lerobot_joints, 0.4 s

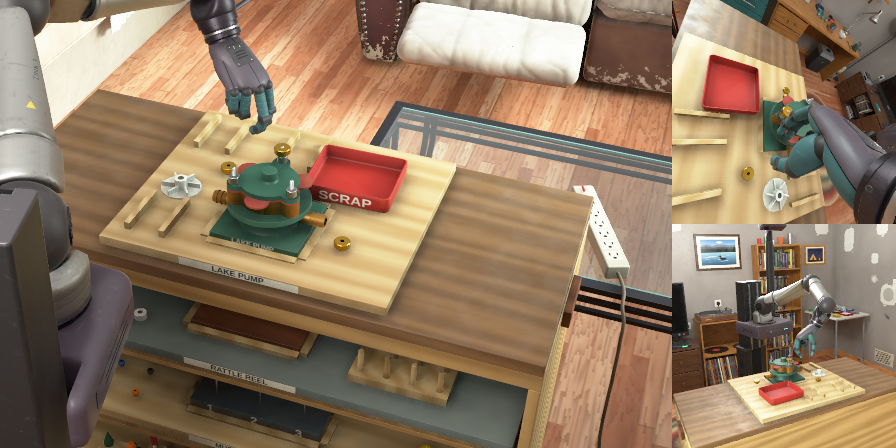R joints -17 66 -63 62 25 84 102, 613 -185 152, 7 7 -100, -68 -72 -9, 34, tips 15 22 125, 24 72 126, 6 71 125, -10 40 66, -21 39 59. Torso joints 786. Camera -941 -430 1107, 80 5 -60, 9 -100 3
{"j1.pos": -17.2, "j2.pos": 66.5, "j3.pos": -63.0, "j4.pos": 62.1, "j5.pos": 25.2, "j6.pos": 84.1, "j7.pos": 102.2, "grip.pos": 36, "thumb_x.pos": 15.0, "thumb_y.pos": 22.2, "thumb_z.pos": 124.6, "index_x.pos": 23.7, "index_y.pos": 71.6, "index_z.pos": 125.8, "middle_x.pos": 5.9, "middle_y.pos": 71.0, "middle_z.pos": 125.0, "ring_x.pos": -10.0, "ring_y.pos": 39.8, "ring_z.pos": 66.2, "little_x.pos": -21.5, "little_y.pos": 38.6, "little_z.pos": 59.5, "t1.pos": 786.0}

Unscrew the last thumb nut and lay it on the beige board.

{"j1.pos": 0.0, "j2.pos": 70.3, "j3.pos": -62.8, "j4.pos": 48.2, "j5.pos": 39.5, "j6.pos": 110.2, "j7.pos": 143.8, "grip.pos": 36, "thumb_x.pos": 15.1, "thumb_y.pos": 22.0, "thumb_z.pos": 124.6, "index_x.pos": 23.7, "index_y.pos": 71.6, "index_z.pos": 125.8, "middle_x.pos": 5.9, "middle_y.pos": 71.1, "middle_z.pos": 125.5, "ring_x.pos": -10.0, "ring_y.pos": 39.9, "ring_z.pos": 65.6, "little_x.pos": -21.6, "little_y.pos": 39.4, "little_z.pos": 58.8, "t1.pos": 785.8}
